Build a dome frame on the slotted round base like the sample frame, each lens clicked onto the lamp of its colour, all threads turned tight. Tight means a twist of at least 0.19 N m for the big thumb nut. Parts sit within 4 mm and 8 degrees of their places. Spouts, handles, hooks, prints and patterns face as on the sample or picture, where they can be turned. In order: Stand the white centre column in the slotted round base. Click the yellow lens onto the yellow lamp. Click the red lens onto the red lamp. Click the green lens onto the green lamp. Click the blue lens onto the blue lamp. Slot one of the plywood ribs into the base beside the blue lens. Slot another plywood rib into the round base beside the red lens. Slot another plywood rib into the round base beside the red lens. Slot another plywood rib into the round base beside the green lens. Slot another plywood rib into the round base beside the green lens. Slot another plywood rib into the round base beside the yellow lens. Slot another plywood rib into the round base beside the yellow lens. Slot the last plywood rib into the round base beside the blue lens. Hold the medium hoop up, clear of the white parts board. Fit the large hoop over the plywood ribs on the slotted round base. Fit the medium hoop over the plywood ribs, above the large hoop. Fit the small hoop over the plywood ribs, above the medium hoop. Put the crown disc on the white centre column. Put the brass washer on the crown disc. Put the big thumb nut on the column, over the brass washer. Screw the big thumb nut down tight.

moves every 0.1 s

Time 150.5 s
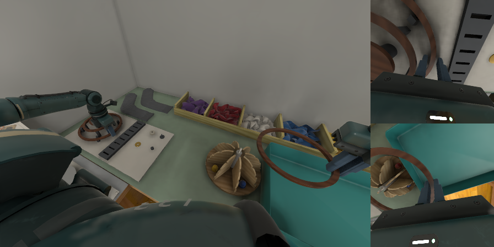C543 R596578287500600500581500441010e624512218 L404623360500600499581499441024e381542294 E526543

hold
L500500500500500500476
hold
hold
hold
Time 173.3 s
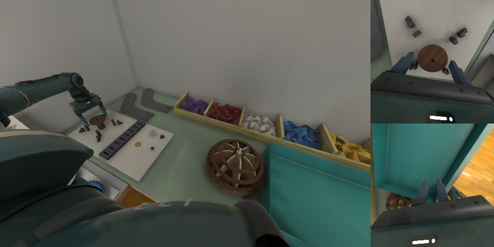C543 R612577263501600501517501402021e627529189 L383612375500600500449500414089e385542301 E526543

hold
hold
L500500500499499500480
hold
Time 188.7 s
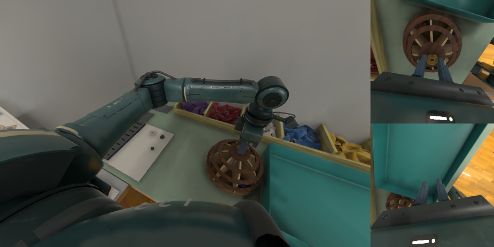C543 R612577263501600501517501402021e627529189 L550593313500600499453499412028e476545332 E526543

L500507500
L500507500
L500507500
L500506500
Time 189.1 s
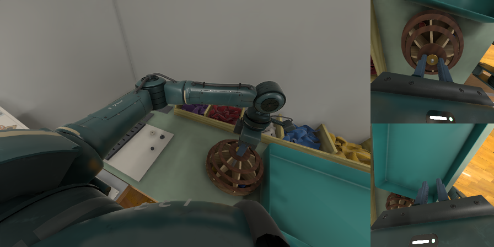C543 R612577263501600501517501402021e627529189 L550596313500600499452500412028e476546332 E526543

L500505500
hold
hold
hold
L500500500500500500511
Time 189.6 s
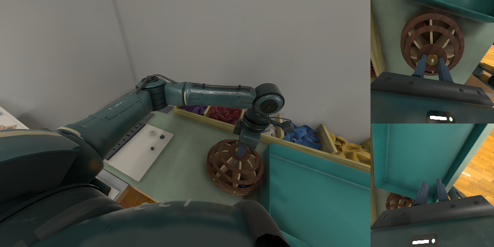C543 R612577263501600501517501402021e627529189 L550597313500600499452499412028e476547332 E526543

hold
hold
hold
L500496500
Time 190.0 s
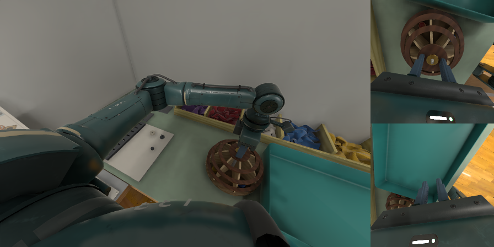C543 R612577263501600501517501402021e627529189 L550597313500600499453499412039e476547332 E526543

L500488500
L496480502
L490474505500499500500
L481478510500498500500
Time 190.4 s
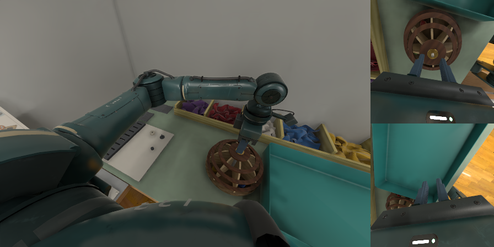C543 R612577263501600501517501402021e627529189 L548589314500600499453499412039e475544333 E526543

L474488513500497500500e473491508
L465501518500495501500
L456512522500493501500
L450519525500492500503
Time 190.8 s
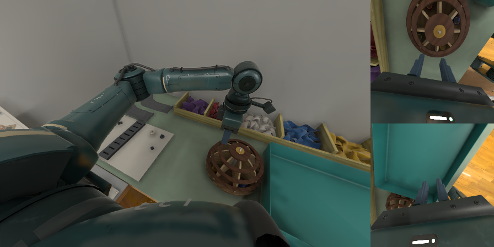C543 R612576263501600501517501402021e627529189 L533588322500600499459499409039e460542336 E526543

L448521527500491500500
L447521527500490500500
L447521527500490501500
L447521527500490501500e446505488
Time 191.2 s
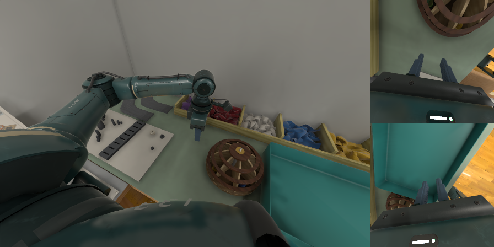C543 R612576263501600501517501402021e627529189 L511597334500600499473499404042e435547335 E526543

L447521527500490500500e450502485
L446521527500490500500
L447521527500491501500
L447520528500492501500
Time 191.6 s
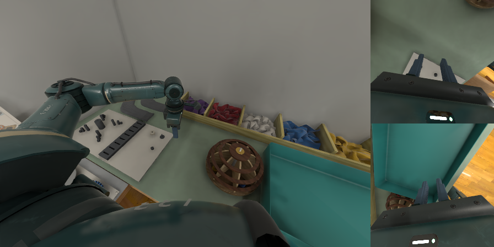C543 R612576263501600501517501402021e627529189 L488606346500600499487499401042e415549328 E526543

L447520527500493500500
L447520527500495500500
L449519526
L458516522
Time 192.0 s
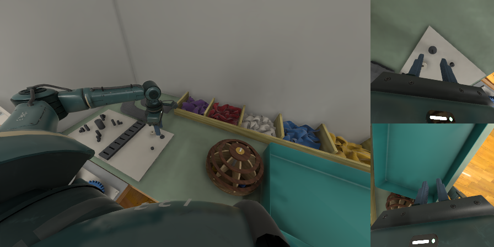C543 R612576263501600501517501402021e627529189 L466615357501600499494499400042e402549319 E526543

L469512516
L482507509
L492503504
hold
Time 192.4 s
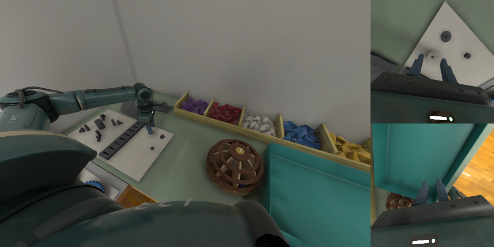C543 R612576263501600501517501402021e627529189 L457618362501600499494499400042e399549316 E526543

hold
hold
L501504499
L501509499
L501513499
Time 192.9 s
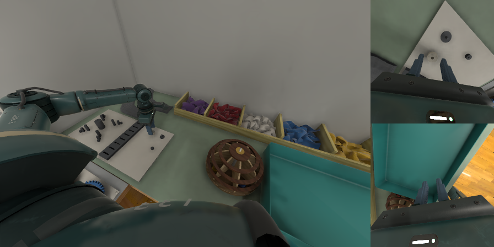C543 R612577263501600501517501402021e627529189 L457620362500600499494499400042e399550316 E526543

L500512500
L500509500
L500505500e501499501
L500503500e500496501
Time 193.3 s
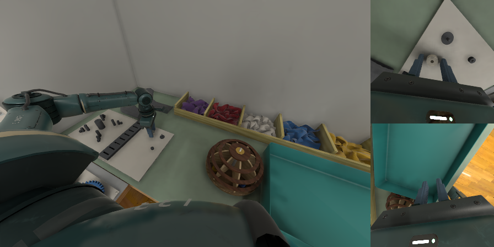C543 R612577263501600501517501402021e627529189 L457624362500600499494499400042e399551317 E526543

Le499497500
hold
L500499500500499500460
L500500500500499500460
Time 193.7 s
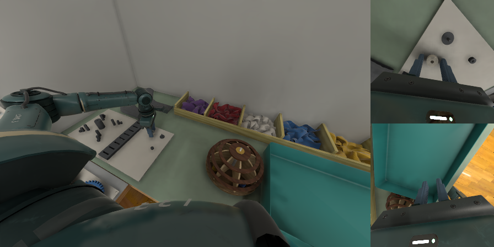C543 R612576263501600501517501402021e627529189 L457624362500600499495499400037e399550317 E526543

L500500500500500500463
hold
hold
hold
L501491500
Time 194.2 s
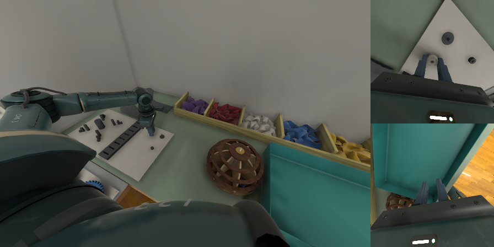C543 R612576263501600501517501402021e627529189 L457624362500600499495499400026e399550317 E526543

L503481499500499500500
L511474494500495500500
L521473488500489500500
L536475482500481500500
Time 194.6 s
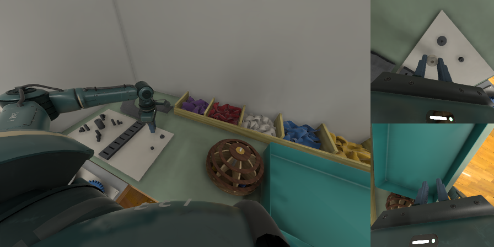C543 R612576263501600501517501402021e627529189 L462614359500600500503500400026e400548318 E526543

L548477477500473500500
L554478473500466500500
L556477471499460499500
L556477472499457499500e540496523
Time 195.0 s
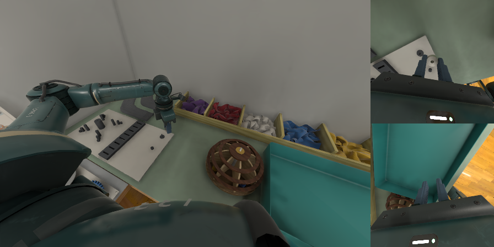C543 R612576263501600501517501402021e627529189 L483604348500600500548499412026e411549326 E526543

L555477472500456500500
L554478473500456500500
L553478473500455499500
L553478474499455499500
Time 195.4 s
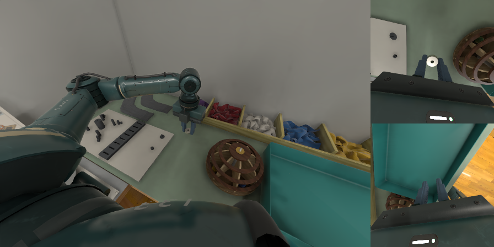C543 R612576263501600501517501402021e627529189 L507595336500600500591500459026e431547334 E526543

L554478473499455499500
L555478472500456499500
L556477472500458500500e558484501
L553478473500463500500e557483496
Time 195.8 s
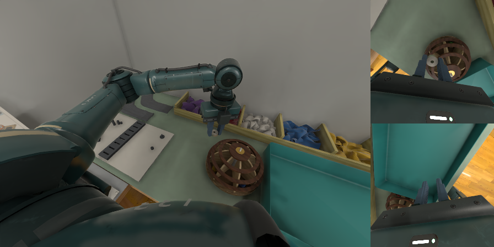C543 R612576263501600501517501402021e627529189 L530585324500600499598501521026e456543336 E526543

L548483475500468499500
L540496479500476499500
L532509484500483499500
L521519490500489499500
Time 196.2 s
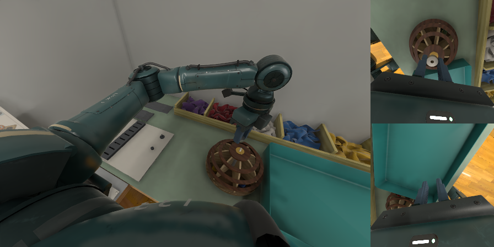C543 R612577263501600501517501402021e627529189 L547583315500600499583501556026e475541333 E526543

L510522495
L503515499500498500500
L501505500
hold
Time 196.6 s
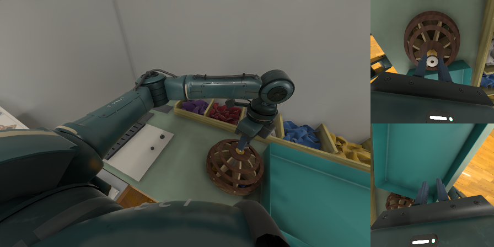C543 R612576263501600501517501402021e627529189 L550589313500600499580500560026e477544332 E526543

hold
L499502500
L499504500
L499506500
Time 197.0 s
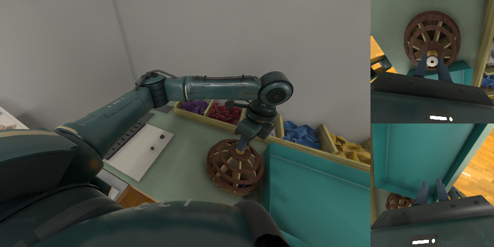C543 R612576263501600501517501402021e627529189 L550590313500600499580500560026e477544332 E526543

L500506500
L500506501
L500506501
L500506500
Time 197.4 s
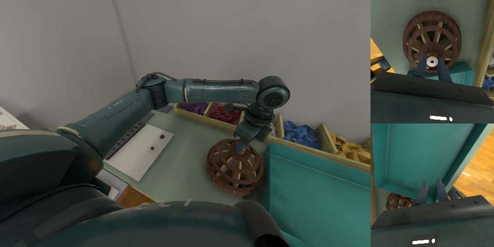C543 R612576263501600501517501402021e627529189 L550593313500600499580500560026e477546332 E526543

L500505500
hold
hold
hold
L500501499500524500500
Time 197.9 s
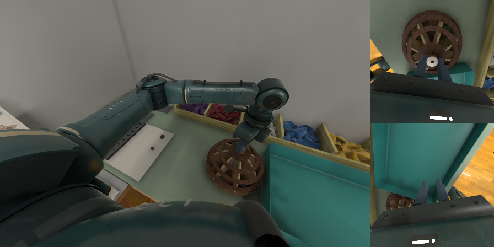C543 R612577263501600501517501402021e627529189 L550594313500600499580500560026e477546332 E526543

L500502499500548500500e498497501
L500502499500557500500
L500502499500558500500
L500502499500559500500
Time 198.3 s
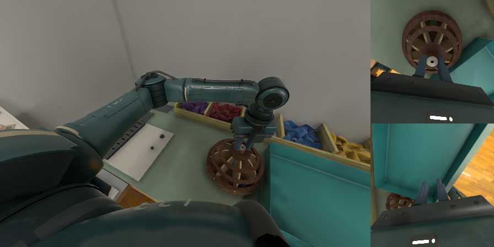C543 R612576263501600501517501402021e627529189 L550593313500600499599500488026e477545332 E526543

L500502499500558500500e500498500
L499502499500558500500
L499502499500558500500
L499502499500558501500
